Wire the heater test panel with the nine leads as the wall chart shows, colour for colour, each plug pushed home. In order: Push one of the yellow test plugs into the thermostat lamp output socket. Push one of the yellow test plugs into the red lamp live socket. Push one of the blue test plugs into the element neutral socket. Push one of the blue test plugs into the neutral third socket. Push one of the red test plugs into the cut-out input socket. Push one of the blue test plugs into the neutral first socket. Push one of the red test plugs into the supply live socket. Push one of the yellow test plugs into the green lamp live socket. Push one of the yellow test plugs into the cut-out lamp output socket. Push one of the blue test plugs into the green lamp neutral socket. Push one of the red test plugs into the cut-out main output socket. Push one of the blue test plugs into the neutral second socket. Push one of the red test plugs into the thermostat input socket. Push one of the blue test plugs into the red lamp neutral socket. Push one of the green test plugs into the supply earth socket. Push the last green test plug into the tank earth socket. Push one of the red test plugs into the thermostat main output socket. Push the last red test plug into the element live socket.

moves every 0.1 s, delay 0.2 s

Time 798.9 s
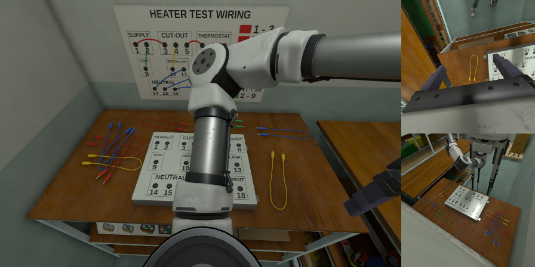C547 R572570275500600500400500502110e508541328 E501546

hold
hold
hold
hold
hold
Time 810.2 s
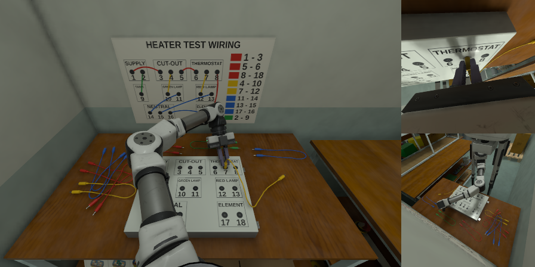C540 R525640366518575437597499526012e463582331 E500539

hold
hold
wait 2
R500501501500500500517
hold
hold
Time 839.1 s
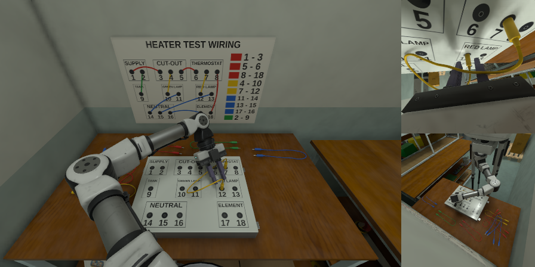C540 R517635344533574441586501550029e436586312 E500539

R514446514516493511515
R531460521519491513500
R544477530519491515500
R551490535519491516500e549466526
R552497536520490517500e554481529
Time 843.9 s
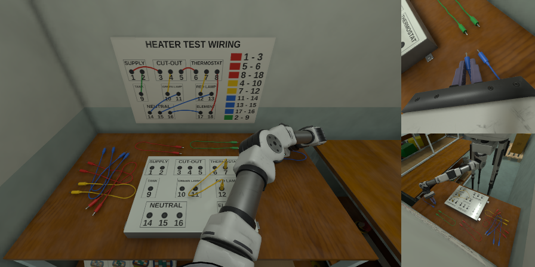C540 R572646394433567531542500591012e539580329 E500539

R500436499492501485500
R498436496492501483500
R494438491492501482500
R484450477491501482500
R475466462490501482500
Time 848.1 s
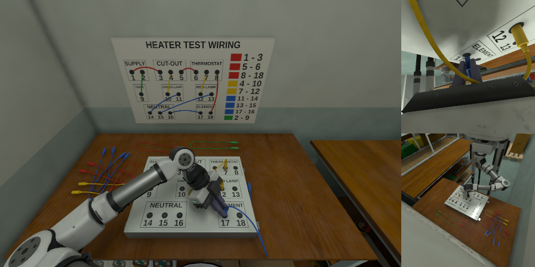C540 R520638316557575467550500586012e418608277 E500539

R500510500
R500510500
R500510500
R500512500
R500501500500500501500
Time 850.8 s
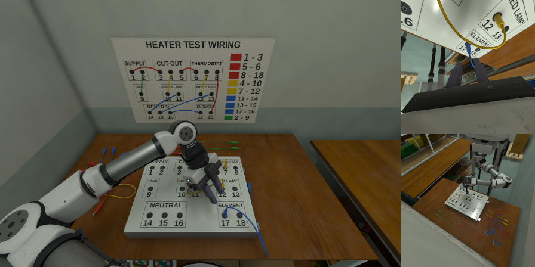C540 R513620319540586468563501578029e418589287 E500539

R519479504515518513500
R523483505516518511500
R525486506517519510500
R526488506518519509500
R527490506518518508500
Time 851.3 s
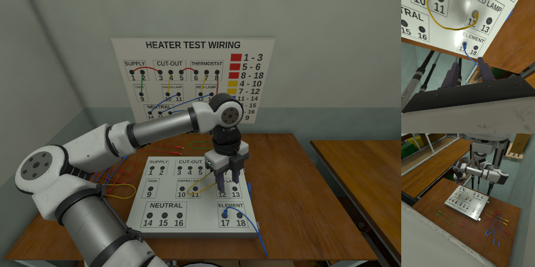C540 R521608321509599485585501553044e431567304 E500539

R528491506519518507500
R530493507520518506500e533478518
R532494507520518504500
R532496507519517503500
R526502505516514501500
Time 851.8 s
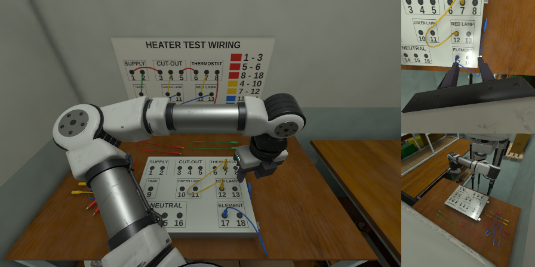C540 R535603325495598518597501523044e448552316 E500539

R519509504512511500500
R510511502507506500500
R503508501
hold
R500501500
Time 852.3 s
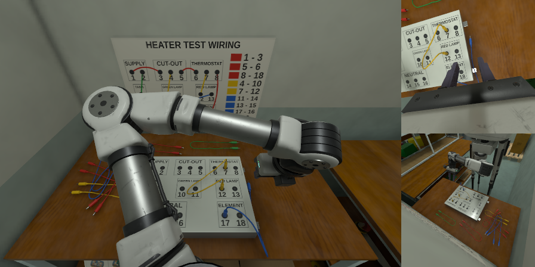C540 R547604327499590543600501501044e459547320 E500539

hold
hold
R504515510505498503482e515509512
R509534521510495507500e533517524
R517559535512493509500e550523530
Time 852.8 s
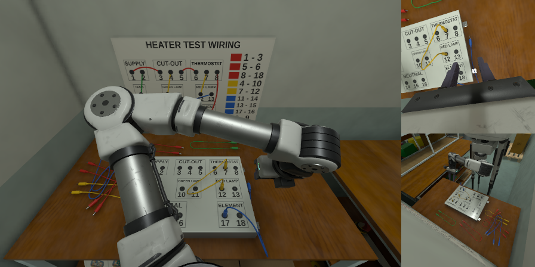C540 R547606328498590544600501501044e459547320 E500539

R522572542513493509500e557525529
R517560535513494508500e555520521
R509537522514494508500e549508512
R503516512514494508500e544499505
R501506507512494508500
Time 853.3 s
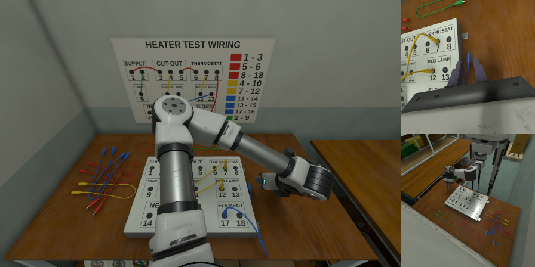C540 R555634344480577560598515514026e483558333 E500539

R500501503508496505500
hold
hold
hold
R497510502499500500495
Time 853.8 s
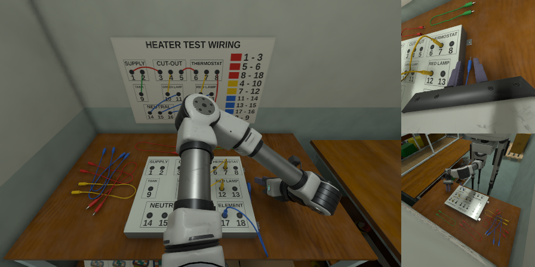C540 R555636346469565569595521523026e497558335 E500539

R493519505
R491524507500500501500
R491522507
R493520506
R494517505
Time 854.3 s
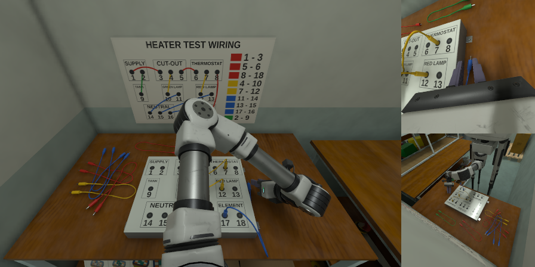C540 R553644348469565569595521523021e497561336 E500539

R496514503
R497512501
R498510500
R498507500
R499504500
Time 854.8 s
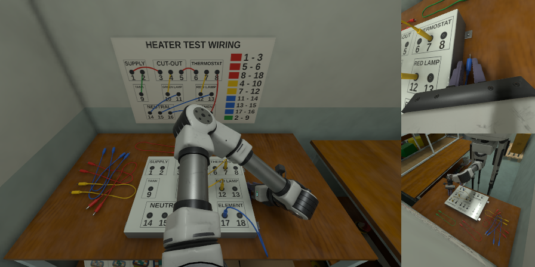C540 R550652350469565569595521523021e496566337 E500539

R500502499500500499500
R502501500500499498500
R503501501501498496500
R505501502502497494500
R507502502503496492500
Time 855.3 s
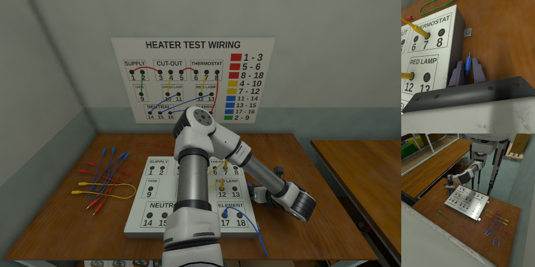C540 R550653350469566569595520524021e496567337 E500539

R508502502503495490500
R508502502503495490500
R507501502502496492500
R505501502501497495480
R503501501
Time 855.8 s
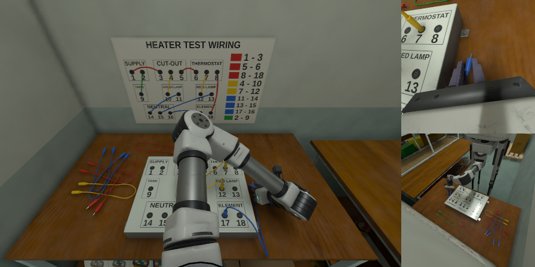C540 R554654351474566570595504532020e495571337 E500539

R501502501
hold
hold
R500502500500500500500
hold
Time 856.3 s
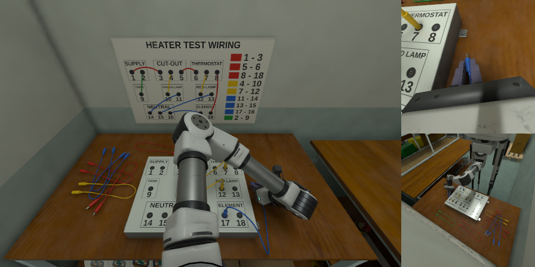C540 R555654352475567570594500533012e494572338 E500539

hold
hold
hold
R499485500
R499467500498501500500
R500450500493502498500
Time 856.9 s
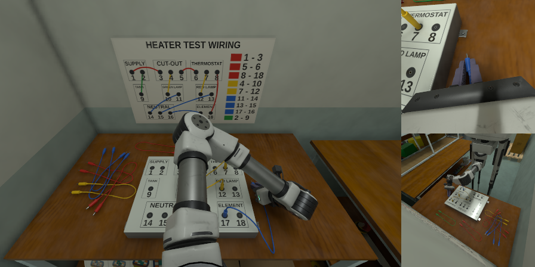C540 R555654351475567570594500534012e495572338 E500539

R500442499488503496500e466462487
R500437500484503494500
R499436500482504494500
R496436498480505494500
R489439494479505494500
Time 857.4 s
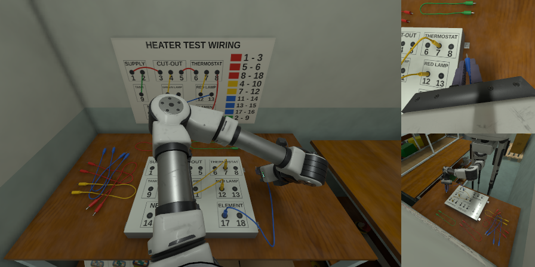C540 R555627351482580557596500530012e481557332 E500539

R473451487478505495500
R457465480478505495500
R447482475477505495500e442523476
R442495472476505496500
R440502471476505496500e448519465
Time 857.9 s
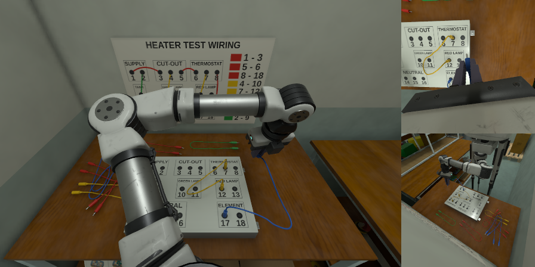C540 R542601345495597525598500521012e458552322 E500539

R440502471476505497500e451508458
R439501470476505497500e459498454
R440502470475505498500e465491452
R440503471476505498500e471490453
R441506471477505499500e477493458
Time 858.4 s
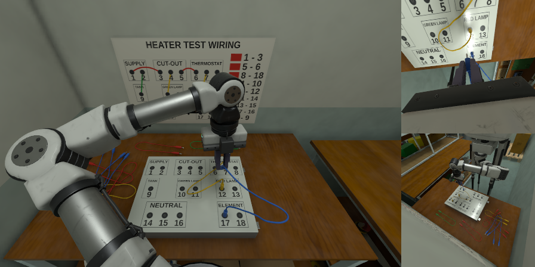C540 R512601330502599484599499512012e432559303 E500539

R445518473478505499500e483494464
R452531477479505499500e487503476
R467544484480504500500e495508495
R482551492484503500500e502510511
R493551497488503501500e504515518
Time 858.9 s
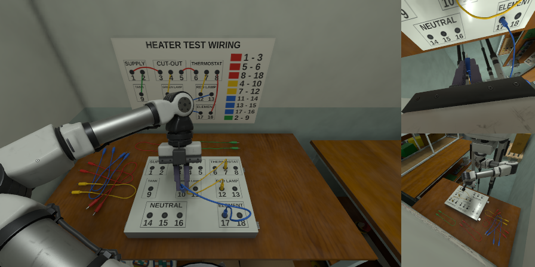C540 R485610317503585448600499503012e421557283 E500539

R498545500493502500500e505513518
R500533500497501500500e506503513
R500521500e504498506
R500510500
hold
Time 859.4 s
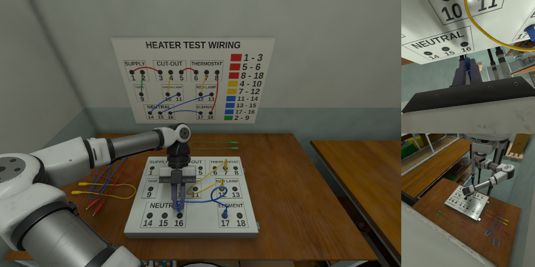C540 R482632315500575434600500500012e422562290 E500539

hold
hold
hold
hold
hold
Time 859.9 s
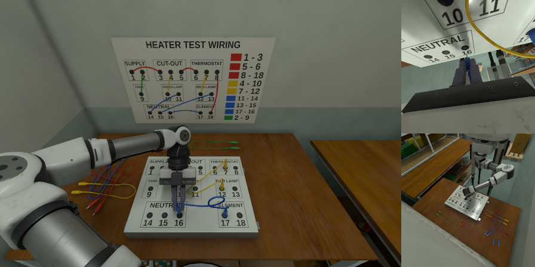C540 R482633315500576435600500500012e423562290 E500539

hold
hold
R500501500
R500504501499500501500
R500506501499500502500
R500506500
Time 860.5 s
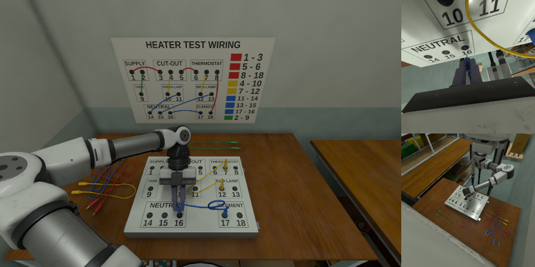C540 R482633315500576435600500500012e423562290 E500539

R500505500
R500505500
R500505500
R500506500
R500506500
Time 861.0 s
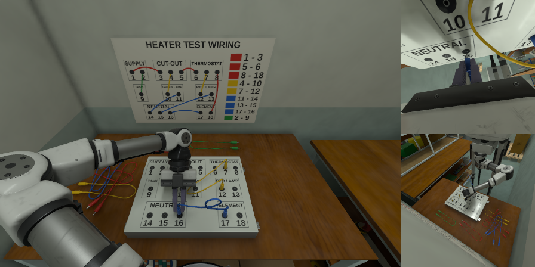C540 R482636315499575434600501500012e423563292 E500539

R500505500
R500506500
R500507500
R500507500
R500507500
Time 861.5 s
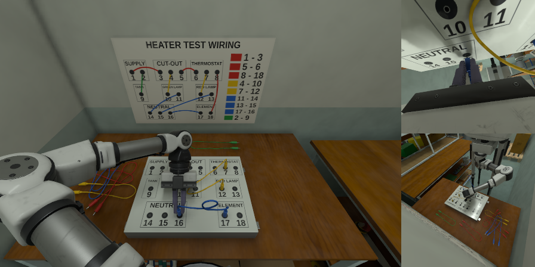C540 R482639315499575434600502500012e423564293 E500539

R500509500
R500510500
R500510500
R500511500
R500513500
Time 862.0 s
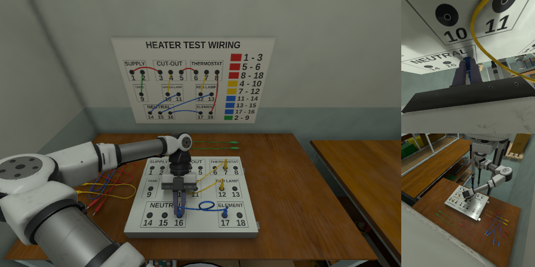C540 R482641316499574433600501500012e423566294 E500539

R500501500501500500500
hold
hold
hold
hold
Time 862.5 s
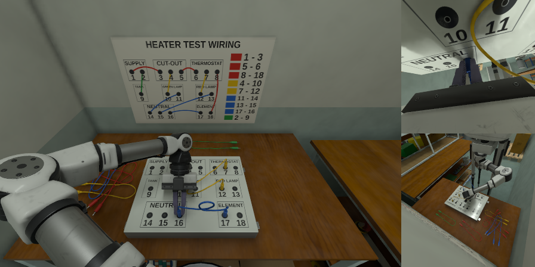C540 R482641315498574433600502499012e424566293 E500539

hold
R500499500501500500517
hold
hold
R500500500
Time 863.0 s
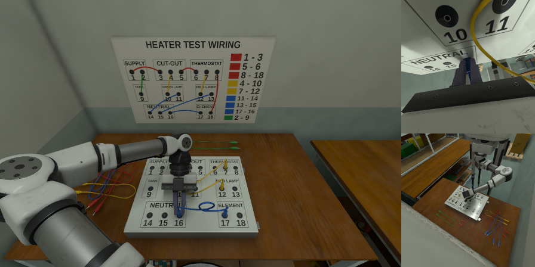C540 R482641315499575434600502499012e423566293 E500539

hold
hold
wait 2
R500489508
R500476516500498499500
R500461519503493499500
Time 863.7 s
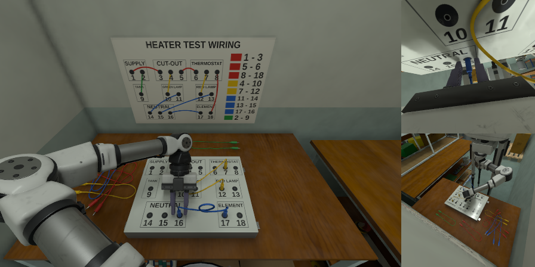C540 R482641315498575434600502499029e423565293 E500539

R500452515507486500500
R496447511511478502500
R492450510513471503515e489471454
R483460515513468504500e486489455
R474472522513468506500e486499460
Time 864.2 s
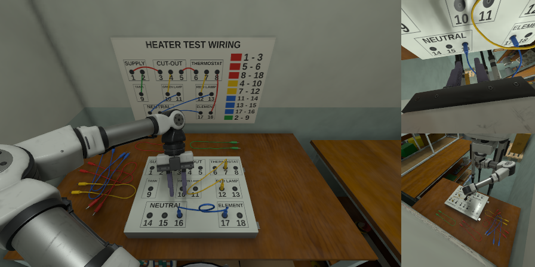C540 R481621323510581442598501518029e423554286 E500539

R468483526512468508500e488505468
R466489527512468509500e491505474
R466494527511468510500e493506480
R466496527510468512500e496503486
R467497527508468513500e498502493
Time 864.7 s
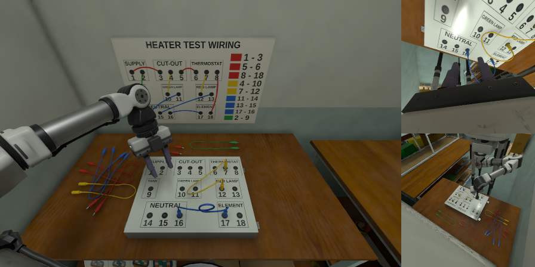C540 R468607334524593473573501569044e417552267 E500539

R467496527506468514500e501497499
R467496526505468514500e502498506
R467496526503468515500e503497511
R468496526501468515500e507493518
R467496526500468515500e508496525
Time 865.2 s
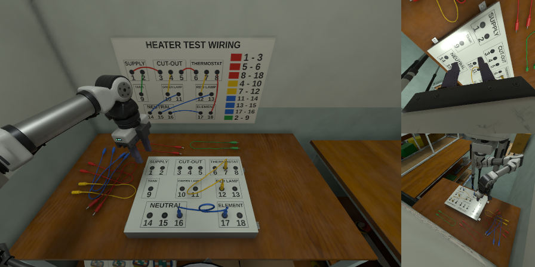C540 R451605348509600497523501597044e416552264 E500539

R467495527498468515500e511495531
R466496528496468515500e516491537
R465496529494468515500
R465497529493469514500
R466498528493471512500
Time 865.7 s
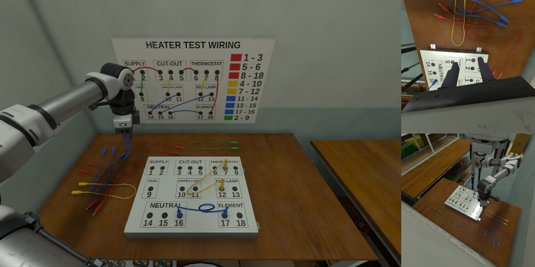C540 R434603362484599493466501594044e421549278 E500539

R469501526493475510500e528507548
R478508519494482507500e523510538
R487513511496489504500
R494512505498495502500
R498508502499498501500
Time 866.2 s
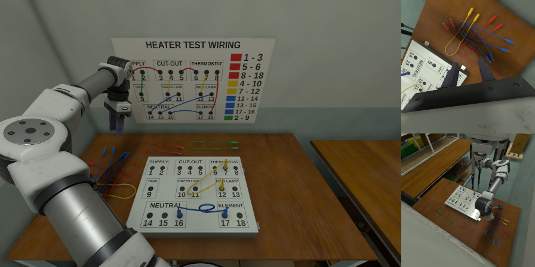C540 R418603374474592471426501567044e434550301 E500539

hold
hold
R500500500
hold
R499502498
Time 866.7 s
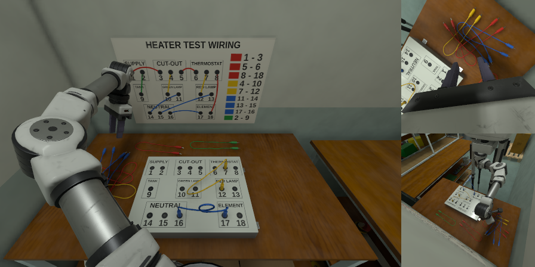C540 R416607376474591468423501564044e436553304 E500539

R497509487498497502500
R494518474495494504500
R491527463492490506500
R489532457490488506500
R488534453488486507500
R488534452487485507500e492504490
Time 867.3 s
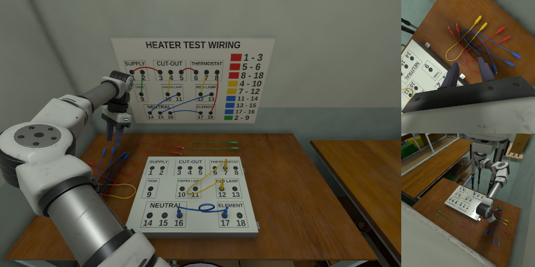C540 R414613367472587460418500558044e432554300 E500539

R489534454487486506500e494505493
R490531458488487504500
R492529464490489503500
R493526471492491503500
R495525480494493502500
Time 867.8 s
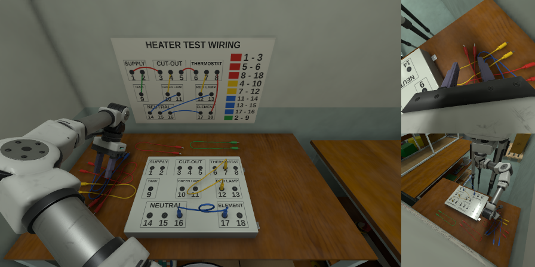C540 R408631343475573436407500536044e426558294 E500539

R497523488496496501500
R499517495498498500500
R500509498
R500503500
R500501500
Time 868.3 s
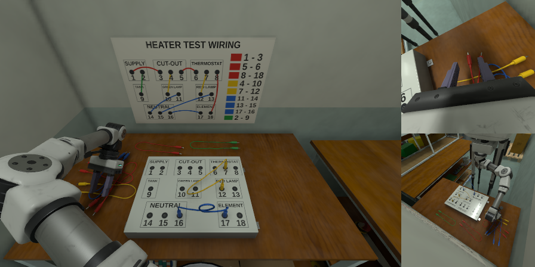C540 R406643333481566427403500526044e424565294 E500539

hold
hold
R498514490500500501479
R496527481
R495528481
R497518489500501500500
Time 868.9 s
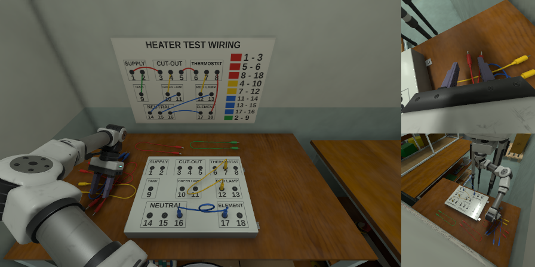C540 R406645332480566427403500526044e423566293 E500539

R499511495
R500506498
hold
R500501500500500500477
hold
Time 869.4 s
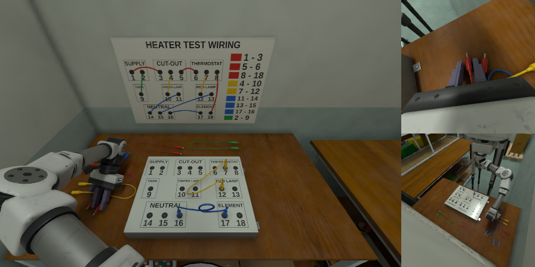C540 R405654326479566427404500527023e421570291 E500539

hold
hold
hold
hold
R499485499501500500500
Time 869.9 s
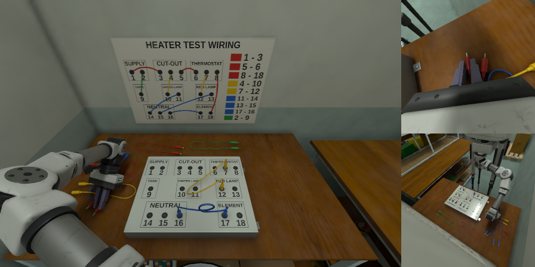C540 R405654326479565427404500527012e421570291 E500539

R500467499502500499500
R502449501509503497500
R506442503516506495500
R515441507522507493500e498453453
R526445513524508491500e493475451
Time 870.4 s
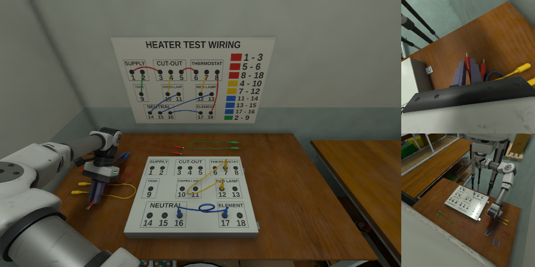C540 R405640327479572434405500530012e421561286 E500539

R536453519524509489500e489496455
R543462522524509488500e490504464
R548476525524509488500e492508473
R552487528525509487500
R553495529524509486500
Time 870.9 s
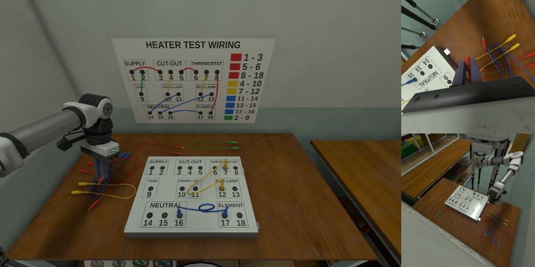C540 R421615335486595473410500544012e417549263 E500539

R554499529524509485500
R555501530524509483500e491524490
R556501530523509483500
R557502531522509482500
R558505532522509482500
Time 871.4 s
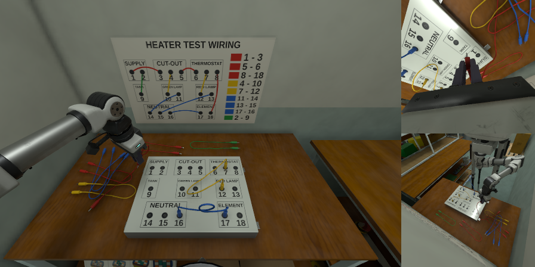C540 R449613350510598515418500558012e413557255 E500539

R554514530520508483500
R546524525517507485500
R530535516513505488500
R515540509509504491500e499550495
R504534503
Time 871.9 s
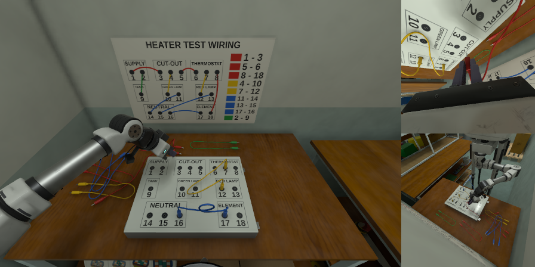C540 R475620364540581542427500569012e410576258 E500539

R501523501
R500511500
hold
R500501500
hold
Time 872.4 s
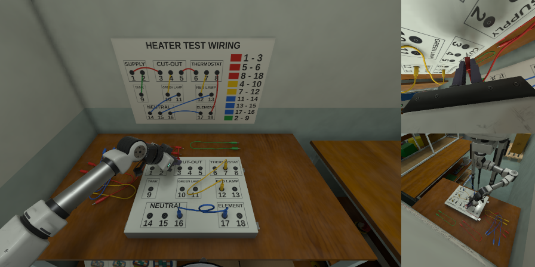C540 R477633365545577546429500571012e410591257 E500539

hold
hold
R500502501
R500505501500500499500
R501506502
R501506501
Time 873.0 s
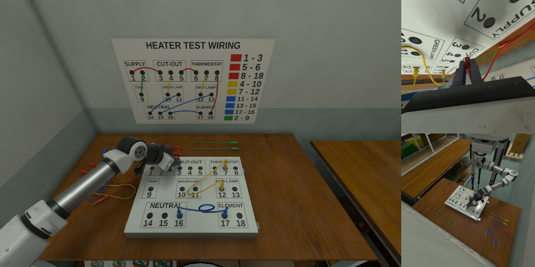C540 R477634365545577546429500571012e410591257 E500539

R501505501
R500505500
R500505500
R500506500
R500506500
